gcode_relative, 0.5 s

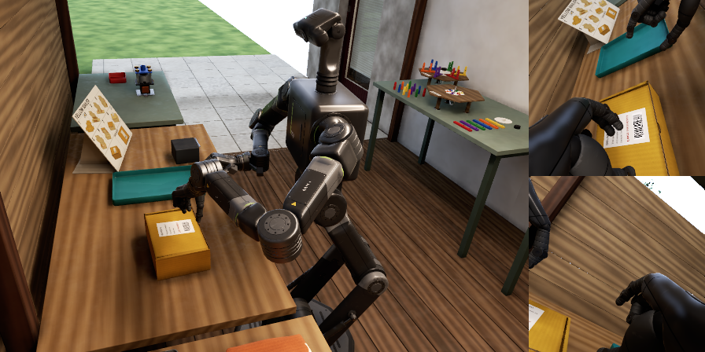R 363 -124 979, 77 16 -62, 62 0 78, 41, tips 15 9 125, 15 86 126, 6 43 74, -10 40 66, -22 39 60. L 408 85 973, 1 0 -100, -51 86 -1, 49, tips 15 -15 124, 24 -79 126, 6 -80 126, -10 -40 66, -22 -39 60. Base. Camera 432 1204 1728, -19 -85 -48, -98 19 5

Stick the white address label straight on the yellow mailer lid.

T1 G91 G1 X-0.4 Y0.3 Z8.9 A0.0 B0.0 C0.0 S71.9
T1 M100 (thumb) -0.1 -13.3 -1.8
T1 M100 (index) -0.1 13.4 -1.8
T2 G91 G1 X-21.5 Y83.4 Z15.3 A0.0 B0.0 C0.0 S96.0
T2 M100 (thumb) -0.1 19.7 -1.2
T2 M100 (index) 0.1 -18.2 -1.2
T2 M100 (middle) 0.1 -19.9 -0.3
